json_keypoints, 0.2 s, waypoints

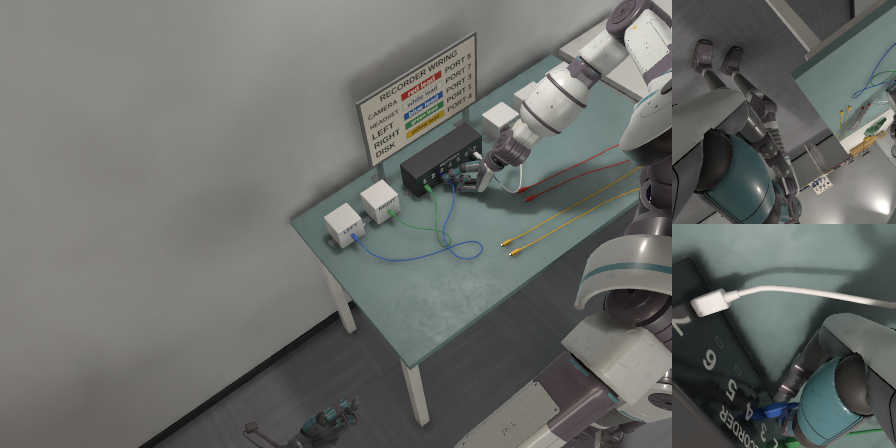R 614 -408 43, 96 16 -22, -24 13 -96, 0, tips 13 50 151, 26 73 157, 9 55 79. L 537 425 215, -49 -77 41, 18 37 91, 11, tips 21 -36 153, 23 -80 155, 9 -54 93. Base. Camera 108 778 1560, 40 -47 -79, -88 -44 -19
{"right": {"points": [498.1, -427.3, 69.5, 616.0, -409.5, 52.9, 611.3, -406.9, 33.6], "thumb": [12.6, 49.7, 151.1], "index": [25.7, 73.2, 157.0], "middle": [8.9, 55.4, 78.6]}, "left": {"points": [595.8, 517.5, 165.1, 539.9, 431.1, 228.7, 534.2, 419.5, 200.4], "thumb": [21.0, -35.6, 153.5], "index": [23.3, -80.0, 155.1], "middle": [8.8, -54.1, 92.7]}, "base": [0.0, 0.0, 0.000]}

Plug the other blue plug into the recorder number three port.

{"right": {"points": [496.2, -430.4, 71.6, 614.2, -412.7, 55.3, 609.3, -410.1, 35.6], "thumb": [13.5, 47.9, 151.0], "index": [25.8, 74.2, 155.9], "middle": [8.9, 55.4, 78.5]}, "left": {"points": [595.9, 517.4, 165.8, 540.0, 430.9, 229.3, 534.4, 419.5, 201.2], "thumb": [21.3, -36.1, 153.4], "middle": [8.8, -54.0, 92.4]}, "base": [0.1, 0.0, 0.000]}
